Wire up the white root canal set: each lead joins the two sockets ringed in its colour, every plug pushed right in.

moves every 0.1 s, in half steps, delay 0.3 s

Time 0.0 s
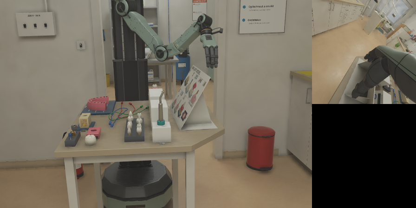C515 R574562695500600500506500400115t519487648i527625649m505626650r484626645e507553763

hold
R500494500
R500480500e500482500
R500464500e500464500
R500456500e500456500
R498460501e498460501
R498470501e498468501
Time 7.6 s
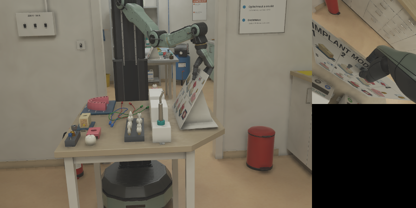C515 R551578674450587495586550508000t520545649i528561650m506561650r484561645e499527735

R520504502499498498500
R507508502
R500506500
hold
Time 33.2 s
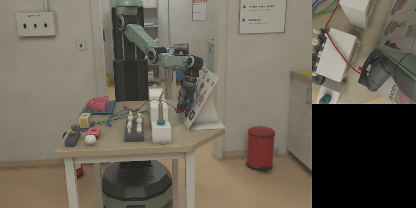C515 R523613633469561427500577564000t523541628i525566631m508554575r487552567e497551725

hold
hold
R494518494501496496500
R489536487501490489500
R486546484501490489500t500508497i501491496m500500501
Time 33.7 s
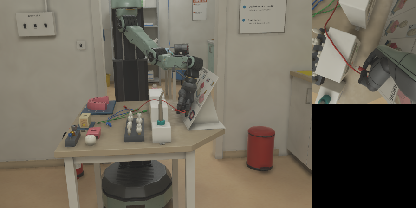C515 R523613633469561427500577564000t523541628i525566631m508554575r487552567e497553725

R483546487499490492500i501492496
R482534491500494494500
R486522496i502492496
R487510500
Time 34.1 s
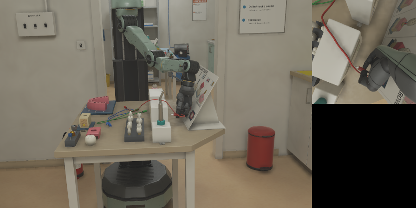C515 R521620631476563426501576565000t523541628i525566631m508554575r487552567e494557725

R487504500
R487500498
R485502499
R489500499t501510496i501490494
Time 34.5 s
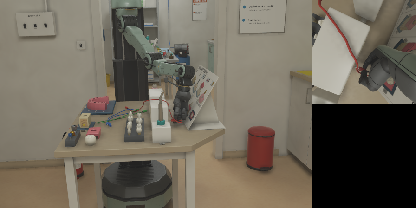C515 R518625630480564425501576565000t522541628i525566631m508554576r487552567e490560725

Rt502511495i502488493
Rt502513494i502487492
Rt502514493i501485491
Rt502516492i499484490
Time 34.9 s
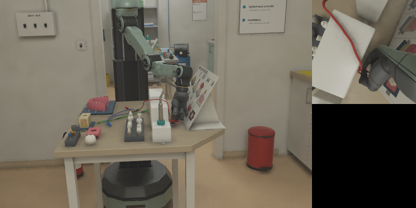C515 R516626630480563425501576565000t522542628i526566631m508554576r487552567e489562726

Ri498483489
R493496498499500498500t504522488i501478485
R489498499500500494500t504518490i503481488
R483498500499500492500t503515492i502484490m500500499
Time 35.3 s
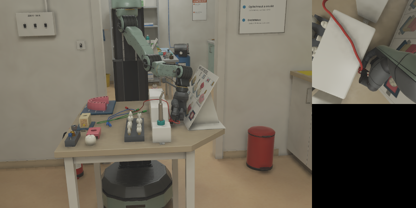C515 R515626630480564425501576565000t521542629i528566632m508554576r487552567e489562726

R478498497502500493500t504518491i503482488
R475498496502502493500t505520489i504480486
R480498496500506494500t505522488i504478485
R480500498501502496500t506524486i505476482m500500501
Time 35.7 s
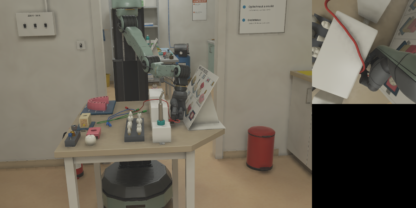C515 R515625630483564425504577564000t520542628i525566632m508554576r487552567e486566727

R478500499499494498500
R476502498499496504500i506475482
R476504498500502513500
R478502497500504513500
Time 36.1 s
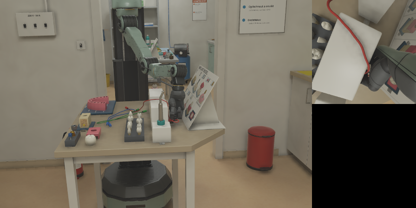C515 R513625629485565426508576565000t519543628i524566632m508554575r487552567e484567727

hold
R478502497
hold
hold
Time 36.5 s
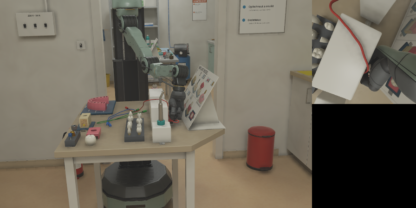C515 R513625629481564425503576564000t517543628i524566632m508554576r487552567e486566727

R484502497t508520489i505479485m500500501r500499502
R496502501t506507497i502494493m500499506r500498506
R501502502t505494501i499510497m500500507r500497511
R500502500501498502500t504489500i498515498m500498510
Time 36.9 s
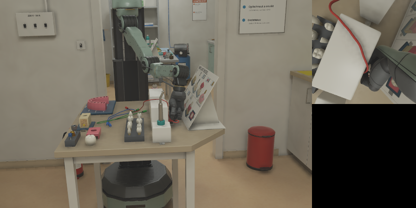C515 R513625629481564425503576564000t517543628i524566632m508554576r487552567e486566727

R500502500t504487501i498516500m500499509r500499506
R509500501499498503500t502489501i499508501r500499503
R510490511502500499500t502493501i500501501
R508478523506502492500r500500501
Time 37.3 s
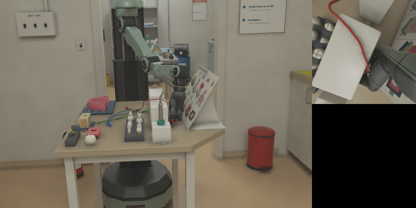C515 R512625629480564426502576565006t521539628i524574629m508553584r487549577e487564726

R509466533507504485500t500499500i500499500
R514456540512506479500t499503500
R517440543516514467500t499504500
R516424545518526456500
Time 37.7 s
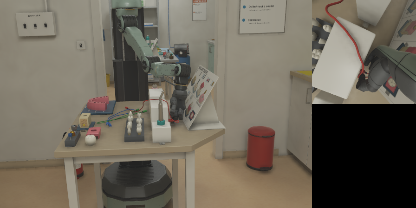C515 R515623632481565427504575566020t523527629i523581631m508552590r487548580e487566728

R506424542519536451500t500502499
R491432535520544453500
R475446532520550455500
R464458531519554457500
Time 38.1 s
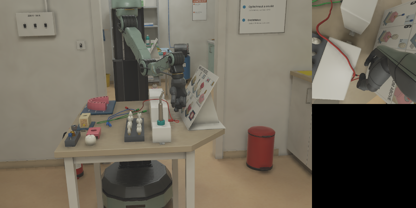C515 R519610642491576435529564571017t522531629i523581631m508552590r487548580e482571729

R454470539519556462500
R446480551519558468500
R435490558520560472500
R429496563522560473500
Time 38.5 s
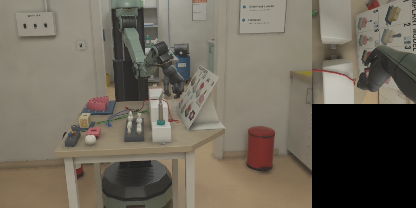C515 R515598650498585448572538559016t522532628i523581631m508552590r487548580e472576730

R423498560523562475500
R420498557523564480500
R415498555523562480500
R411500554523562480500
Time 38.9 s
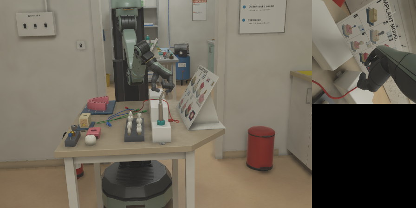C515 R501595664498592462596512524016t522532628i523581631m508552590r487548580e459588741

R408510557525562481500
R405524560528562482500
R416546563531560485500
R436570565533556486500
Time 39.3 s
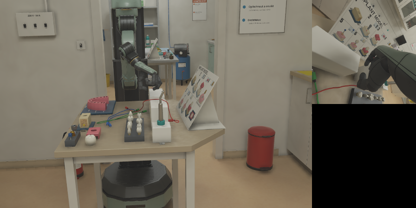C515 R483595677499598478597495477016t522532628i523581631m508552590r487548580e449598754

R456582557531548487500
R475584549528540488500
R486574539520532491500
R489562529514526491500
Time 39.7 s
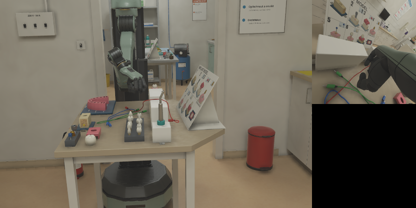C515 R466602690506600496579493440016t522532628i523581631m508552590r487548580e443605774

R492544520508520493500
R496526512505512496500
R498512507502506499500
hold
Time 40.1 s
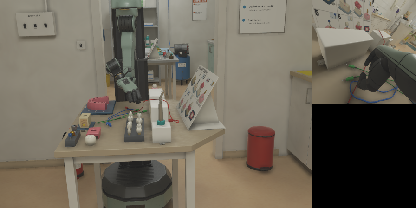C515 R461621702518598512557499418016t522532628i523581631m508552590r487548580e444608791

hold
R499500498
hold
hold
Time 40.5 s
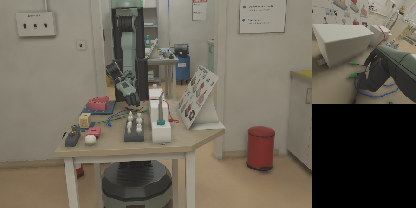C515 R461624704521597513551500414016t522532628i523581631m508552590r487548580e445608795

R501502502
R506508511500496500500
R510518522500492500500
R510526528500490500500
R509532526500490500500
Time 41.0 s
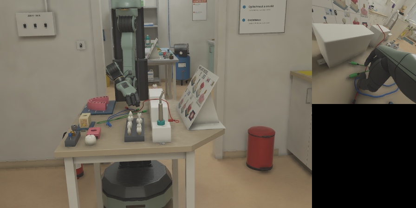C515 R461625704520597513552500414016t522532628i523581631m508552590r487548580e445608795

R506532517
R503530509500498500500
R501522504
R501514502
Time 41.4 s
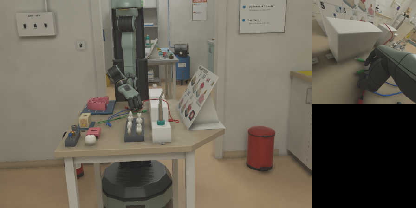C515 R463630709519597514557500418016t522532628i523581631m508552590r487548580e446608801

R500506500
hold
hold
Rt500500501
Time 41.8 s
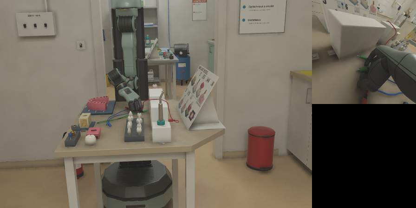C515 R464635710519597514558500419016t523532628i523581630m508552590r487548580e447608804

Rt500501501i500498501
Rt500504500i501495500
hold
Rt500504500i501495500
Ri500495500
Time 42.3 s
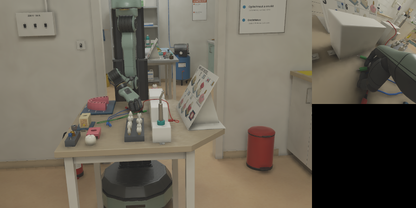C515 R463635710519597514558500419015t523532629i523580631m508552590r487548580e447608804

Ri500495500
Rt499502500i500495500
Rt499503500i500495500
Rt499503500i500495500
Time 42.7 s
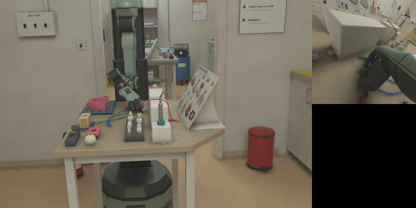C515 R463635710519597514558500419008t523536628i524574630m508552590r487548580e447608804

Rt500499500i500499500
Rt500506498i501494497m500500498r500500498
Rt501512495i502488493m500499496r500500496
R500502500t502516493i503485491
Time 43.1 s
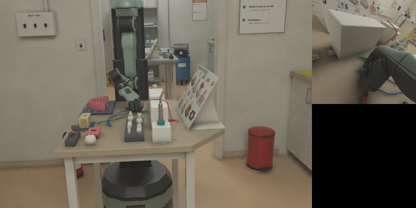C515 R463635710519597514558500419003t522538628i524569631m508552590r487548580e447608804

Rt502515493i503486492m500500496r500500496
Rt501514494i502488494m500500496r500500497
Rt501515493i501487493m500500496r500500497
R500498500500498500500t501514494i502488494m500500496r500500497
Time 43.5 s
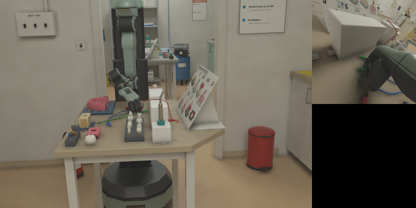C515 R463635710519597514558500419000t523540628i525566629m508551586r487548577e447608804

R501482497495492504500t501516493i502486492m500500496r500501497
R501462496490486508500t502514494i501487494m500500496r500501497
R500444487485478512500t501510496i502491496m500500496r500501497
R499430473482472515500t501507497i501493497m500501497r500501497
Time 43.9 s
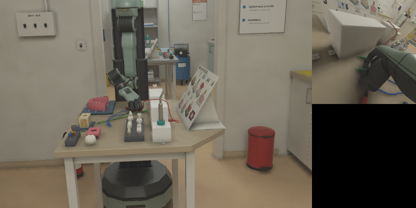C515 R463634710519597514559500419000t522541628i525566630m508552581r487549572e447608803

R501420449479468518500t501509496i501491496
R507416430477464519500t501511495i501490495m500502499r500502499
R519422421476462517500t502512494i502489494
R531428417476462517500t502514494i503488493
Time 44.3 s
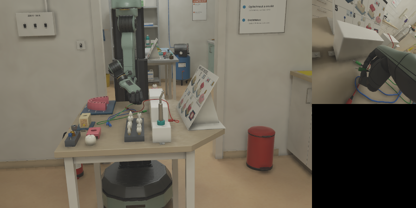C515 R463621705507600503573497432000t522540629i526566631m508552576r487550568e446608796

R543434417479462518500t502515493i503486492
R555440420479460518500t501516492i500485491
R570450427480458515500t502516491
R583460435482456515500i503485490
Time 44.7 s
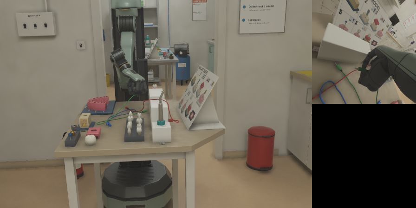C515 R467604686494599485590499456000t523541629i530565631m508554576r487552568e444604772

R596474446486456515500t502516492
R605486455490456514500
R610502462494454515500
R607514465498456518500
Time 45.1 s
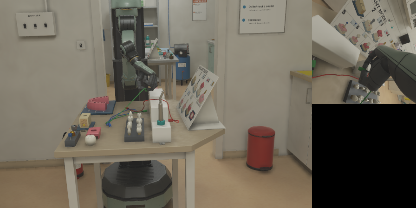C515 R483593670489594469599508488000t523541629i526566631m508554576r487552568e451595751

R593524468503458520500
R579530471507462521500
R562532472507464521500
R545532476507466519500
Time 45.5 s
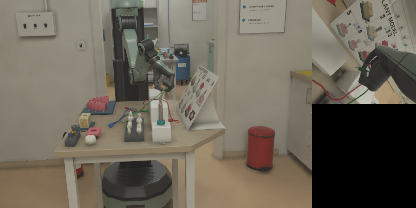C515 R507594661488592463595521521000t523541629i526566631m508554576r487552568e464586738

R537532479507468521500
R528530482508466523500
R518526485506464523500
R512524485507462525500
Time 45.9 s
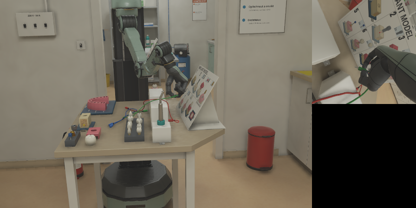C515 R519600655483592465583533545000t523541629i526566631m508554576r487552568e476573729

R509524489505458528500
R504524492503452533500
R501522496499452534500
R501518497496454531500
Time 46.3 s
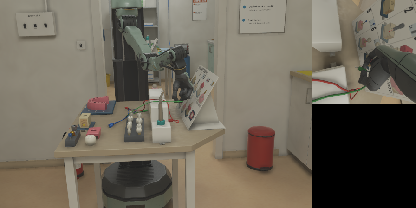C515 R523607651474590464556544570000t523541629i526566631m508554576r487552568e485560722

R500516500494462525500
R500514500493470522500
R498510501494480515500
R498506501495488510500t502514493i502486491r500500499
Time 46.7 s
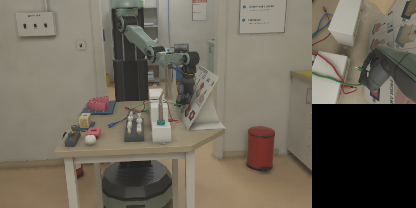C515 R523612649468583453516553583000t523541629i526566631m508554576r487552568e495550721

R500504500498494505500t501511495i501488493
Rt501507497i501492495m500501499
Ri502493495
hold
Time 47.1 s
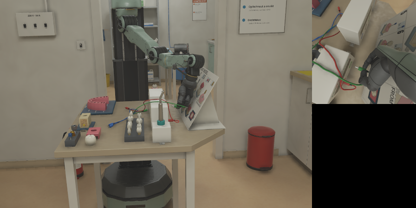C515 R523613649467577446498557582000t523541629i525566631m508554576r487552567e498551724

Rt500507497m500500501
hold
hold
R494514500500498494500
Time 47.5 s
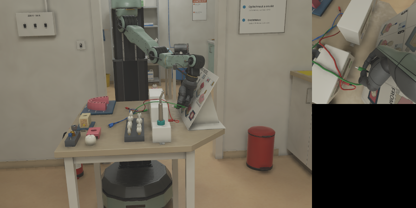C515 R523613649467577446498557582000t523541629i526566631m508555575r487552567e498551724

R487528500499498485500
R480540498500498481500i501491495
R480542496500498483500i501492495
R480538498501498489500t501508496i501492496
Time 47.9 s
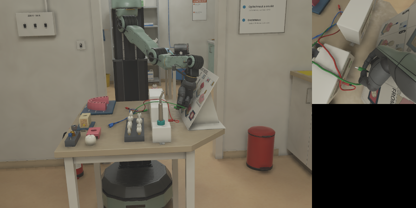C515 R522616649470578445500557582000t523541629i526566631m508555576r487552567e497553725

R483528500
R487514500
R487504500
R485500499
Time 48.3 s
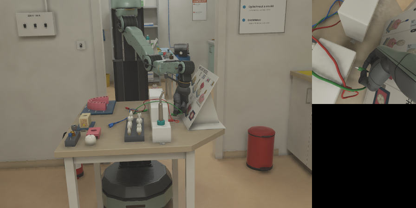C515 R518624649479581445505557582000t523541629i525566631m508555576r487552567e490563727

R485500499
R489500499
Rt501509496i501490495
Rt501511495i501489494
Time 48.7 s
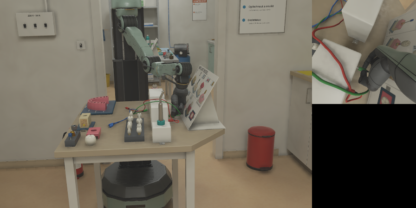C515 R515625648479581445505557582000t523541629i525566631m508555576r487552567e488565728

Rt501513494i502487493
R496500499500502500500t502516492i503484490m500499500r500500501
R491498499501502496500t504523487i505478485
R484498497500502494500i505478484
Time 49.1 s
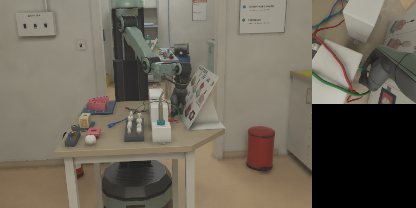C515 R515625648479581445504557582000t522542628i525566631m508555576r487552567e487566728

R478498497500504494500t504524487i505477484
R476498498500504494500i505477484
R476500498502506493500
R478500497502506495500
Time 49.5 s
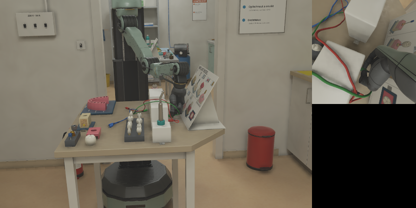C515 R514625648481581445507557582000t522542628i525566631m508554576r487552568e486567728

R476500498501500497500
R474500498500494500500
R477502500500496506500
R480502498500500513500
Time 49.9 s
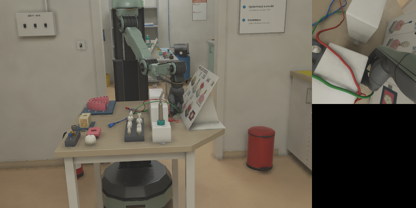C515 R513625648483583446512556582000t519543628i524567632m508554576r487552568e484569728

R482502498499502511500
hold
hold
R492500501t505517490i504481487
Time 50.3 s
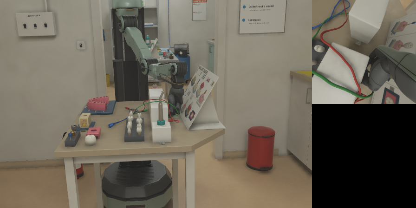C515 R512625648480581445507557582000t518543628i524567632m508554576r487552568e484569728

R500500500501500502500t502506497i501493496
R502500499t500499500i499500500
R502500499500498500500i500501500
R504502499t500499500i500501500
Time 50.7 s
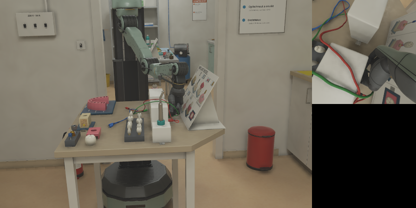C515 R512625648479581445507557582000t519543628i525567632m508554576r487552568e485568728

R504500501498498501500t500499500
R507490508497498497500t499497500i499503500
R509478514493500492500t501493500i499508499m500499504r500499503
R512470517490504484500t502490502i499510499m500499507r500499506
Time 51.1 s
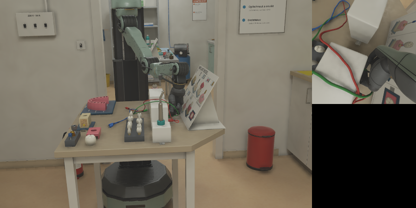C515 R512625648479581445506557582000t519542629i524568632m508554576r487552568e486567728

R516466516489508481500t503490502i499510499m500500507r500499506
R513466513489508481500t502495500i499506499m500500507r500499506
R512470511490508482500t502499499m499500507r500498505
R509480507494506487500t501501499r500498505
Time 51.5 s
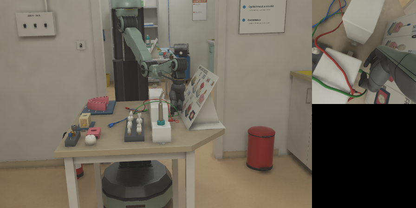C515 R515620651485579441512561578012t520533630i523577631m508553581r487551572e484573732

R506488504495502493500
Rm500500501
R500498500499500498500t500501500i500499500
hold
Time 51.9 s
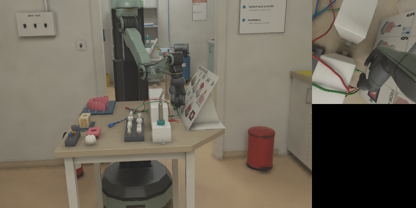C515 R518614653491576436522564573017t522531629i523582631m508553588r487549578e482578736

R500500500
hold
R500494500e502492499
R500482500e502480499
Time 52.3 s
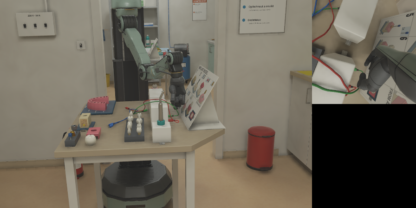C515 R518613653492576435524565573016t522532629i523581631m508552589r487548579e481579737

R500468500e502466499
R500456500e502458499
R500448500e501454497
R500448500e501454497
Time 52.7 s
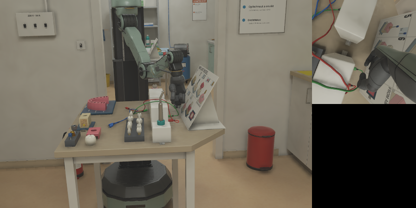C515 R518610653492576435524565573016t522532629i523581631m508552589r487548579e481577737

R500454500e502456499
R498458501e500458500
R498458501e500458500
R500460500e500458500
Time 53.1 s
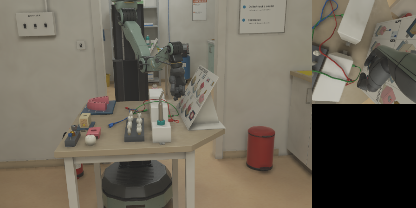C515 R518599653492576435524565573016t522532629i523581631m508552589r487548579e481567736

R500458500e502458499
R500460500e502460499
R500462500e500460500
R500460500e500458500
